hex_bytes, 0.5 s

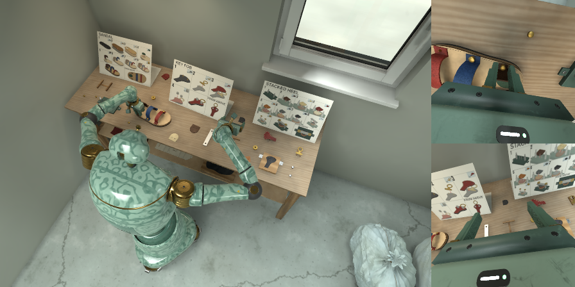R 87 1260 828, 31 58 76, 93 -1 -38, 99. L -526 1538 1077, -1 100 -1, -89 0 46, 22. Base. Camera 1589, -1 88 48, 100 1 0

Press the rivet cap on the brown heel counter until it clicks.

8008008008008008001998057FD89D800800800CCC800800800
